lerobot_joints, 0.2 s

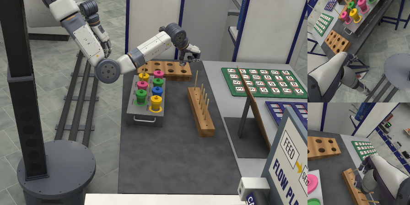R joints 28 25 -10 92 37 -75 -11, 630 -260 198, 7 3 -100, 92 38 7, 7, tips 18 31 107, 18 63 108, 6 44 74, -10 40 66, -22 40 59. L joints 14 36 -61 139 18 -94 37, 267 83 130, -23 18 -96, -78 55 29, 96, tips 15 12 123, 21 -106 124, 4 -106 125, -13 -107 122, -28 -104 102. Torso joints 849. Base. Camera 1 -1544 953, 29 77 -57, 95 -30 7
{"right_j1.pos": 27.8, "right_j2.pos": 24.9, "right_j3.pos": -9.7, "right_j4.pos": 92.0, "right_j5.pos": 37.5, "right_j6.pos": -74.6, "right_j7.pos": -11.0, "right_grip.pos": 7, "right_thumb_x.pos": 17.6, "right_thumb_y.pos": 31.5, "right_thumb_z.pos": 106.6, "right_index_x.pos": 17.8, "right_index_y.pos": 62.9, "right_index_z.pos": 107.8, "right_middle_x.pos": 6.1, "right_middle_y.pos": 43.7, "right_middle_z.pos": 74.2, "right_ring_x.pos": -10.1, "right_ring_y.pos": 40.2, "right_ring_z.pos": 66.0, "right_little_x.pos": -21.6, "right_little_y.pos": 39.5, "right_little_z.pos": 58.9, "left_j1.pos": 14.1, "left_j2.pos": 36.0, "left_j3.pos": -61.0, "left_j4.pos": 138.7, "left_j5.pos": 18.1, "left_j6.pos": -94.5, "left_j7.pos": 36.9, "left_grip.pos": 100, "left_thumb_x.pos": 15.1, "left_thumb_y.pos": 12.0, "left_thumb_z.pos": 123.1, "left_index_x.pos": 21.1, "left_index_y.pos": -105.7, "left_index_z.pos": 124.2, "left_middle_x.pos": 4.0, "left_middle_y.pos": -106.2, "left_middle_z.pos": 125.3, "left_ring_x.pos": -12.6, "left_ring_y.pos": -106.9, "left_ring_z.pos": 121.5, "left_little_x.pos": -28.2, "left_little_y.pos": -104.4, "left_little_z.pos": 102.2, "t1.pos": 849.2, "forward.pos": 0.0, "left.pos": 0.0, "turn_left.pos": 0.0}

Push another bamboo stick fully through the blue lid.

{"right_j1.pos": 33.9, "right_j2.pos": 21.0, "right_j3.pos": -11.8, "right_j4.pos": 81.5, "right_j5.pos": 31.2, "right_j6.pos": -70.3, "right_j7.pos": -8.0, "right_grip.pos": 8, "right_thumb_x.pos": 17.6, "right_thumb_y.pos": 30.7, "right_thumb_z.pos": 106.0, "right_index_x.pos": 17.8, "right_index_y.pos": 62.5, "right_index_z.pos": 107.7, "right_middle_x.pos": 6.0, "right_middle_y.pos": 43.9, "right_middle_z.pos": 74.5, "right_ring_x.pos": -10.2, "right_ring_y.pos": 40.2, "right_ring_z.pos": 66.0, "right_little_x.pos": -21.3, "right_little_y.pos": 39.5, "right_little_z.pos": 59.1, "left_j1.pos": 14.0, "left_j2.pos": 36.1, "left_j3.pos": -61.0, "left_j4.pos": 138.8, "left_j5.pos": 18.1, "left_j6.pos": -94.4, "left_j7.pos": 36.9, "left_grip.pos": 100, "left_thumb_x.pos": 15.1, "left_thumb_y.pos": 12.0, "left_thumb_z.pos": 123.1, "left_index_x.pos": 21.1, "left_index_y.pos": -105.6, "left_index_z.pos": 124.2, "left_middle_x.pos": 4.0, "left_middle_y.pos": -106.2, "left_middle_z.pos": 125.3, "left_ring_x.pos": -12.6, "left_ring_y.pos": -106.9, "left_ring_z.pos": 121.5, "left_little_x.pos": -28.2, "left_little_y.pos": -104.4, "left_little_z.pos": 102.2, "t1.pos": 849.3, "forward.pos": 0.0, "left.pos": -0.1, "turn_left.pos": 0.0}
